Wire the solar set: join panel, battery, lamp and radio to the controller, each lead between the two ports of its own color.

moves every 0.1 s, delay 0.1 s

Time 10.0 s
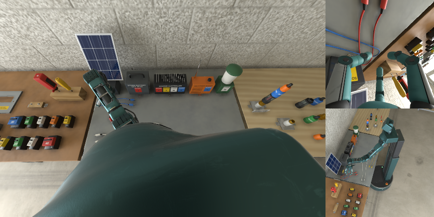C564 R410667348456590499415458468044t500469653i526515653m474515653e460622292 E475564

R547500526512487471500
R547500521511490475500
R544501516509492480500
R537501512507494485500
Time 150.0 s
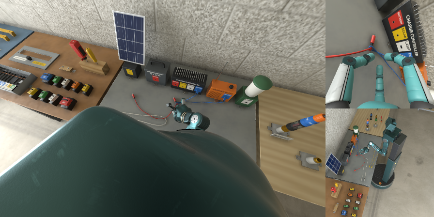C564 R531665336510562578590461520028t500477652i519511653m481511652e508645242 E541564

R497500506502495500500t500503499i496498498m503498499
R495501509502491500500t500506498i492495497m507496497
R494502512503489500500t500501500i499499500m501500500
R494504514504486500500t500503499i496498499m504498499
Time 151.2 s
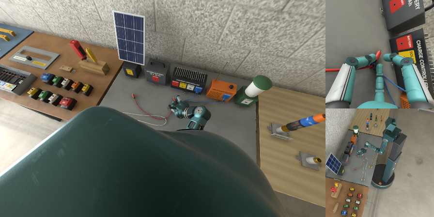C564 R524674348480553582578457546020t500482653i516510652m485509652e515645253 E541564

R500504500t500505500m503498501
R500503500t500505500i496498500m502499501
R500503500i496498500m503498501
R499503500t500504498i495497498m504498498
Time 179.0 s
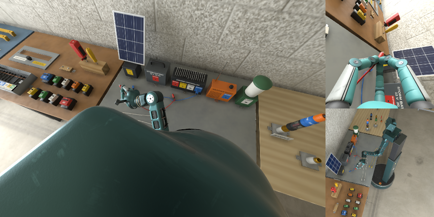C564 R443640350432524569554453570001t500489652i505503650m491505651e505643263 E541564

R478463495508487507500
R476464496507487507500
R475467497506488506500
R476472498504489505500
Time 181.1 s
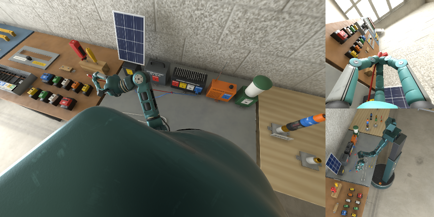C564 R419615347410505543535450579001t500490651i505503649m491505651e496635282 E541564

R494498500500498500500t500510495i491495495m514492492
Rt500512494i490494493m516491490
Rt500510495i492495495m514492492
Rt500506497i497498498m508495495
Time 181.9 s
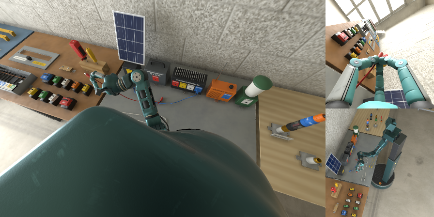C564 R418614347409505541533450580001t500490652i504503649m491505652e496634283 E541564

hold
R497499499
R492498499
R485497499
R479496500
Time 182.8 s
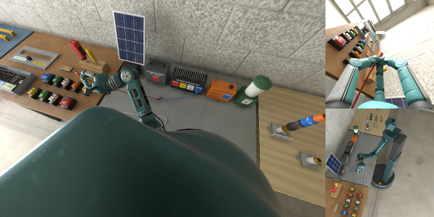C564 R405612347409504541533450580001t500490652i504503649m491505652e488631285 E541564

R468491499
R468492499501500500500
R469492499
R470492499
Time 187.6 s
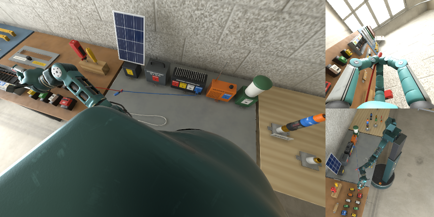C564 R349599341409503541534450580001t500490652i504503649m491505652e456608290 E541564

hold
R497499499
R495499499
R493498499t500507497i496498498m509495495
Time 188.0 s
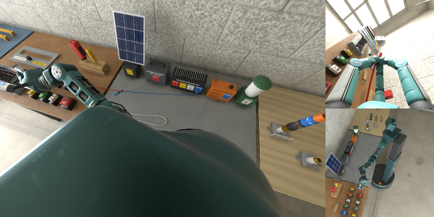C564 R349599341409503541534450580001t500490652i504503649m491505652e455607290 E541564

R493497499t500506497i497498498m508495496
R492497499t500507497i496498498m509495495
R493497500t500508496i494497497m511494494
R494498500t500510495i492496495m513493492
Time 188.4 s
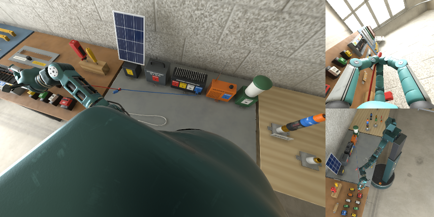C564 R346598341409503541534450580001t500490652i504503649m491505652e453604291 E541564

R495498499t500511494i491495494m515492491
R496499499t500510495i493496495m513493492
Rt500511494i491495494m514492491
Rt500512493i490494493m516491490
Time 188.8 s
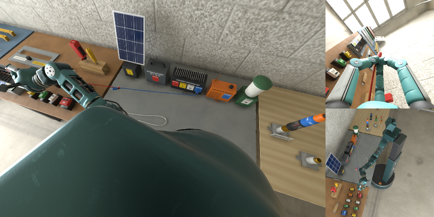C564 R344598341409503541534450580000t500490652i504502649m491505652e453603291 E541564

Rt500514492i488493491m518490488
Ri488493492
hold
hold
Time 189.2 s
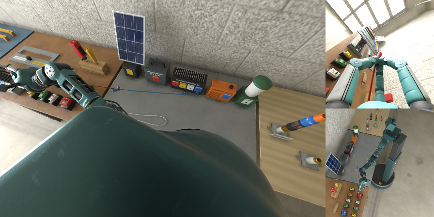C564 R344598341409503541534450580000t500490651i503502649m491505651e453603291 E541564

hold
hold
hold
hold
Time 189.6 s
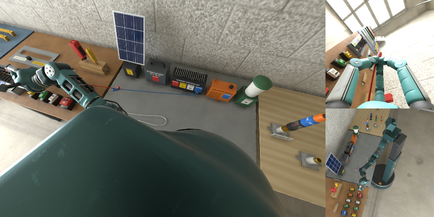C564 R344598341409503541534450580000t500490651i503502649m491505651e453603291 E541564

hold
hold
hold
hold
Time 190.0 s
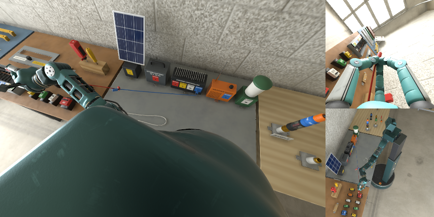C564 R344598341409503541534450580000t500490651i503502649m491505651e453603291 E541564

hold
R498499500
R496498500
R495498499
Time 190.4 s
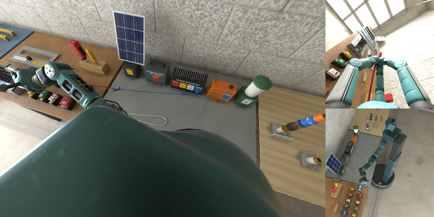C564 R344598341409503541534450580000t500490651i503502649m491505651e452603291 E541564

R494498499
R494498499
R494498499
R494498499
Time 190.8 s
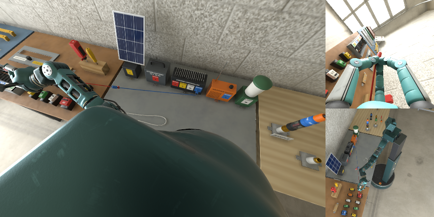C564 R342597341409503541534450580000t500491651i503502649m491505651e451601291 E541564

R494498499
hold
hold
hold
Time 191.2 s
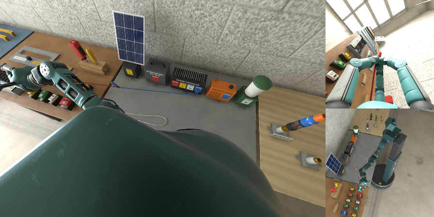C564 R341597341409503541534450580000t500491651i503502649m491505651e450600291 E541564

hold
hold
hold
hold
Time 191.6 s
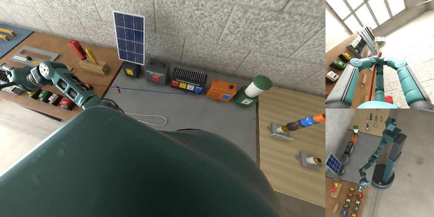C564 R341597341409503541534450580000t500491651i503502649m491505651e450600291 E541564

hold
hold
hold
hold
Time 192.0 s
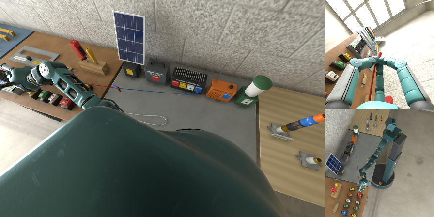C564 R341597341409503541534450580000t500491651i503502649m491505651e450600291 E541564

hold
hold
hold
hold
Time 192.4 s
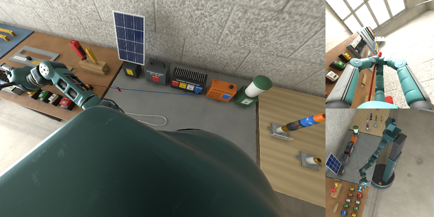C564 R341597341409503541534450580000t500491651i503502649m491505651e450600291 E541564

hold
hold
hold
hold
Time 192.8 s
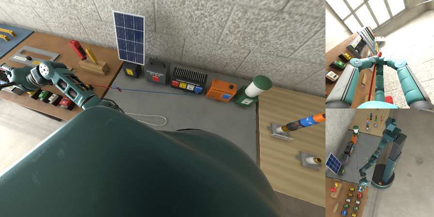C564 R341597341409503541534450580000t500491651i503502649m491505651e450600291 E541564

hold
R498500500500499499500
R498499501499497499500t500518489i483490487m523487483
R497498501499496498500t500519489i482490486m524486482
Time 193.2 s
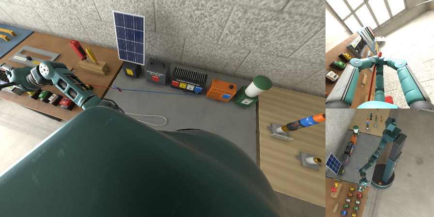C564 R341597341408504540533450580000t500491651i503502649m491505651e450598292 E541564

R497498502499495498500
R496497501500494498500i482490486
R496497501499494498500t500519488
R496497501499495498500
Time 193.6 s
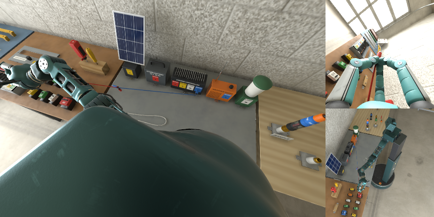C564 R340596341406507533525450583000t500491651i503501648m491505651e448591295 E541564

R496497501499495498500
R496498500500496498500
R498499501500497498500t500514493i488493492m518490488
Rt500513493i489494492
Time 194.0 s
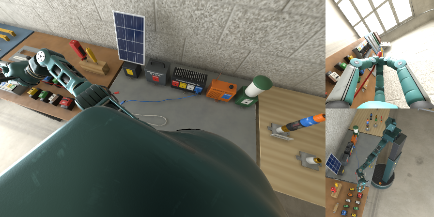C564 R338596341404510527518450585000t500491651i503502649m492505651e447582298 E541564

Rt500501499i501501501m503498498
Rt500505497i495497498m507496496
Rt500510495i490494494m513492492
Rt500513493i485492491m517490489
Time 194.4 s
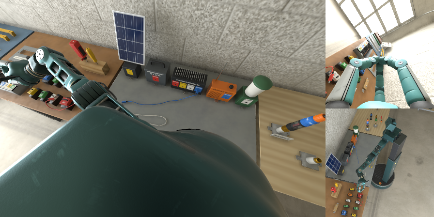C564 R338595342404510526518450585000t500491651i504502650m492505651e447581298 E541564

Rt500515491i483490488m519489486
Rt500500502i502501503m500500502
Rt500502502i500500503m502499502
Rt500503501m503498501
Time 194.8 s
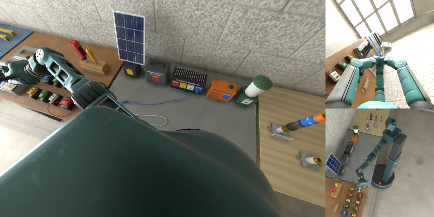C564 R338595342404510526518450585000t500491653i505503651m492505653e447581298 E541564

R501501500t500504499i499500500m503498499
R509504499498502498500t500499499i503502500m499501499
R518508499496504496500t500490499i510506500m492505499
R528513499493506494500t500485499i515508500m487507499
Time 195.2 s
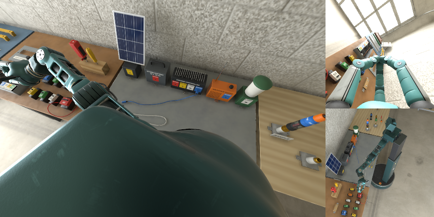C564 R341596341405512528518451585002t500490654i507504653m491505653e449589297 E541564

R535515500492508493500t500487499m488507499
R542519499491509492500
R545521499490510492500
R546522500489511492500
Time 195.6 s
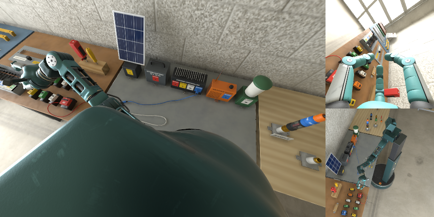C564 R356604341410526536524459588031t500476652i521512653m479512652e458607293 E541564

R546523500489511492500
R546524501490511492500
R546524500490510492500
R545524501490510493500
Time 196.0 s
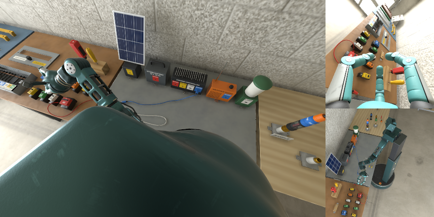C564 R375614342421542544533469589033t500475652i521512653m478513652e467618290 E541564

R545524501489511493500
R543524501490511494500
R541523501491510494500
R536521501492508495500
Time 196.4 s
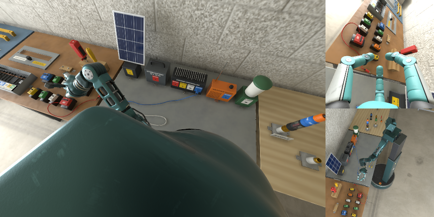C564 R393624342432555548544478587033t500475652i521512653m478513652e476626287 E541564

R530517501493507496500
R523514501494505497500
R517510501496504497500
R509506500
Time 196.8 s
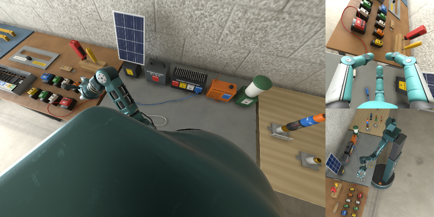C564 R405631343439563548551484585033t500475652i521512653m478513652e481629285 E541564

hold
hold
hold
hold
R507505501494503501500t500498500i502501499m498501500
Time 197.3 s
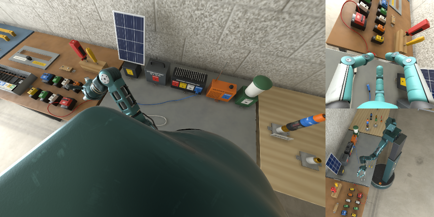C564 R407632343441564549552484584033t500475652i521512653m478513652e481629285 E541564

R514510502487505502500
R522517503480507503500t500498500i502501500
R527521503476509504500
R533525504472511505500
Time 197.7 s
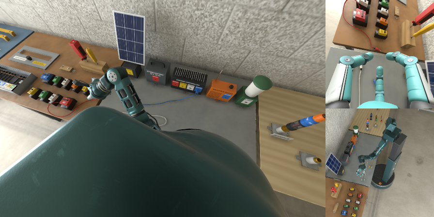C564 R415639343442573537560507580037t500473652i523513652m477514652e487631286 E541564

R536527504469512506500
R539528503466513506500
R539528502466513506500
R537527502468512506500
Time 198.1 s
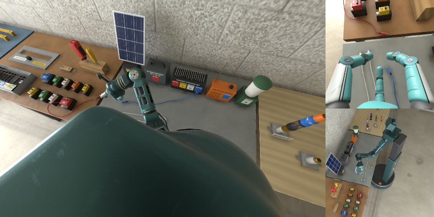C564 R430650344440579512570545556037t500473652i523513653m476514652e496632287 E541564

R534525502471511505500
R530521501475510504500
R525518501479509503500
R519514500484507503500
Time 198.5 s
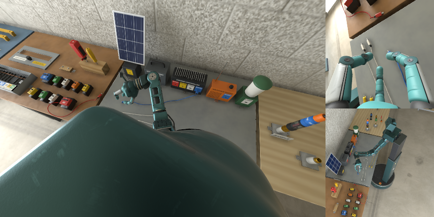C564 R443660344434575490572566522037t500473652i523513653m476514652e503633288 E541564

R515510500489505502500
R508505500494503501500
hold
R500501500
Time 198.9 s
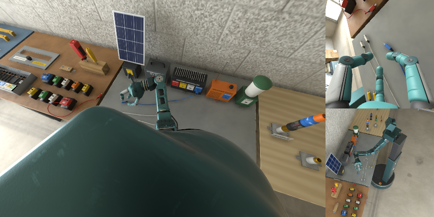C564 R446662344433573487571569514037t500473652i523513653m476514652e505633288 E541564

hold
Rt500502500i497498500m502499500
R496502503t500505500i495497500m504498500
R492504506
R488508509t500502500i499500500m501499500
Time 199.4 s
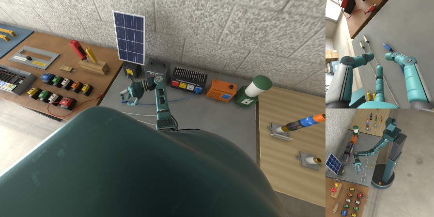C564 R445663345433573487572568514030t500477652i519511653m479512652e504632290 E541564

R486511510t500504499i494497498m505497498
R486516509t500501500i499500500m501499500
R488518507t500503499i495497498m504498499
R491519504t500508497i490494495m510494496
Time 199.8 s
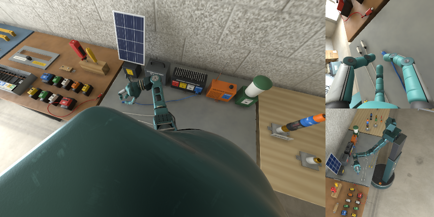C564 R439669348433573487572568514024t500479652i516510652m482510652e501629294 E541564

R494516502500501500500t500500501i502501501m500500501
R498513501
R500510500t500495502
R500505500
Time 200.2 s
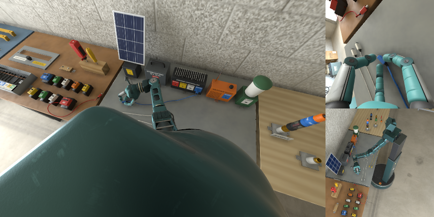C564 R438675349433573487571569514024t500479653i517510652m483510652e500627296 E541564

hold
Rm499501500
Rt500503500i498499500m502499500
R500502500t500505500i496498500m504498500
Rt500505500
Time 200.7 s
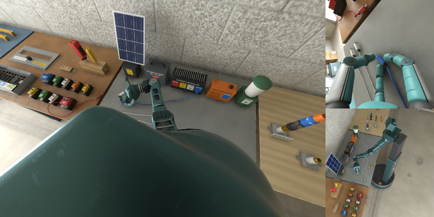C564 R438675349433573487572568514022t500480653i516509652m484509652e500627296 E541564

Rt500501500i499500500m500500501
Rt500505498i495497498m505497498
Rt500510495i489494494m511494494
Rt500514493i484491490m516491490
